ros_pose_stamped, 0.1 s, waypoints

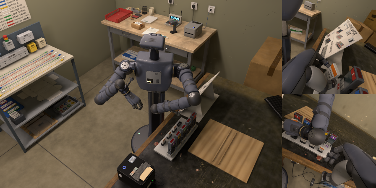R 379 -81 1147, -11 12 -99, 50 87 5, 26, tips 15 26 124, 24 67 125, 6 67 125, -10 40 66, -21 39 59. L 262 219 1027, 2 83 -56, 100 -2 0, 19, tips 14 -23 124, 15 -68 125, 6 -45 63, -10 -43 56, -22 -41 51. Base. Camera 1592 205 2362, -74 -16 -66, -17 98 -4
right_pose: {position: {x: 0.3786, y: -0.0807, z: 1.1473}, orientation: {x: -0.254, y: -0.964, z: -0.042, w: 0.068}}
right_gripper: {position: 0.0262}
right_thumb: {thumb_x: 0.0147, thumb_y: 0.0259, thumb_z: 0.1243}
right_index: {index_x: 0.0240, index_y: 0.0669, index_z: 0.1252}
right_middle: {middle_x: 0.0063, middle_y: 0.0673, middle_z: 0.1249}
right_ring: {ring_x: -0.0100, ring_y: 0.0405, ring_z: 0.0656}
right_little: {little_x: -0.0211, little_y: 0.0388, little_z: 0.0594}
left_pose: {position: {x: 0.2616, y: 0.2190, z: 1.0269}, orientation: {x: -0.630, y: -0.619, z: -0.336, w: 0.327}}
left_gripper: {position: 0.0188}
left_thumb: {thumb_x: 0.0145, thumb_y: -0.0226, thumb_z: 0.1241}
left_index: {index_x: 0.0150, index_y: -0.0681, index_z: 0.1254}
left_middle: {middle_x: 0.0063, middle_y: -0.0447, middle_z: 0.0631}
left_ring: {ring_x: -0.0097, ring_y: -0.0433, ring_z: 0.0556}
left_little: {little_x: -0.0220, little_y: -0.0414, little_z: 0.0509}
base: {forward: 0.0000, left: 0.0000, turn_left: 0.000}

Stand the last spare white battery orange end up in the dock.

right_pose: {position: {x: 0.3776, y: -0.0805, z: 1.1471}, orientation: {x: -0.254, y: -0.964, z: -0.042, w: 0.068}}
right_gripper: {position: 0.0260}
right_thumb: {thumb_x: 0.0148, thumb_y: 0.0253, thumb_z: 0.1242}
right_index: {index_x: 0.0241, index_y: 0.0664, index_z: 0.1252}
right_ring: {ring_x: -0.0101, ring_y: 0.0405, ring_z: 0.0655}
right_little: {little_x: -0.0208, little_y: 0.0388, little_z: 0.0595}
left_pose: {position: {x: 0.2594, y: 0.2261, z: 0.9861}, orientation: {x: -0.678, y: -0.528, z: -0.409, w: 0.307}}
left_gripper: {position: 0.0039}
left_thumb: {thumb_x: 0.0159, thumb_y: -0.0389, thumb_z: 0.1203}
left_index: {index_x: 0.0172, index_y: -0.0524, index_z: 0.1212}
left_middle: {middle_x: 0.0063, middle_y: -0.0447, middle_z: 0.0630}
left_ring: {ring_x: -0.0098, ring_y: -0.0427, ring_z: 0.0558}
left_little: {little_x: -0.0216, little_y: -0.0411, little_z: 0.0515}
